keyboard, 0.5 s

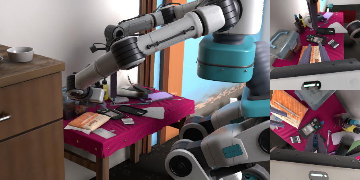R -76 624 1777, 0 100 0, 1 0 100, 13. L -127 626 1650, 25 57 78, 95 0 -30, 30. Base. Camera 706, 1 32 95, 100 -2 0

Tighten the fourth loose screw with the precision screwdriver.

R> f8 s1 e1 x13
